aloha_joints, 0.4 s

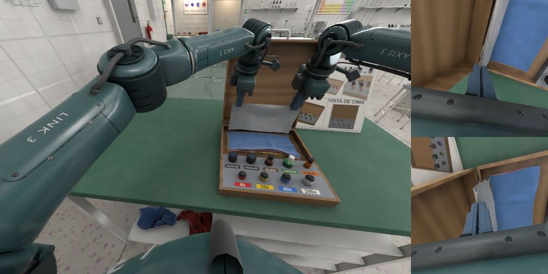R joints 114 40 -105 76 -81 83 -55, 590 -265 951, 26 -1 -97, -97 0 -26, 2. L joints 108 -12 -96 37 -84 88 138, 595 -69 953, 26 1 -96, -96 2 -26, 2. Torso joints 245. Base. Head 6 40. Camera 114 8 1182, 76 8 -64, 10 -100 0
[1.876, -0.215, -1.675, 0.654, -1.465, 1.541, 2.416, 0.02, 1.994, 0.704, -1.832, 1.327, -1.420, 1.455, -0.967, 0.02, 0.245, 0.000, 0.000, 0.000, 0.098, 0.700]

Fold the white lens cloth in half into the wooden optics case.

[1.859, -0.170, -1.685, 0.762, -1.476, 1.511, 2.472, 0.04, 1.995, 0.729, -1.867, 1.383, -1.421, 1.414, -0.950, 0.00, 0.245, 0.000, 0.000, 0.000, 0.099, 0.700]
